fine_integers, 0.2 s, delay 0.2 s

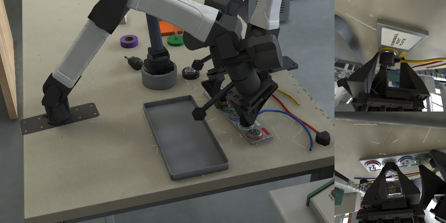R 301 112 33, -14 46 -88, -98 -21 4, 29. L 195 115 19, 58 2 -82, -5 100 -1, 59. Camera 1151 -387 747, -77 27 -58, 36 93 -4
30087,11210,3342,-21666,17776,5920,2948,19543,11498,1862,-649,25235,116,5937

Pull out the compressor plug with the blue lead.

29947,11365,3517,-22147,17648,3745,1938,19538,11510,1897,-750,25218,69,4933
